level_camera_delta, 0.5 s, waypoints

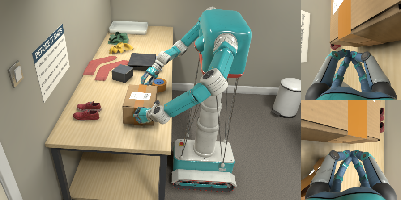R -31 897 1512, -59 68 -44, -71 -19 68, 4, tips 0 -9 123, 6 0 123, 0 9 123, -6 0 122. L -62 894 1186, -58 50 64, 81 30 50, 0, tips 0 6 123, 9 0 123, 0 -6 123, -9 0 123. Base. Camera 997, 1 56 83, 100 -1 0

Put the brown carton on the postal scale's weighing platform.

R500517467500500500496t500504498i495500498m500494498r502500499 L506518532500499500500t500496498i496500497m500505497r505500497 B500500500
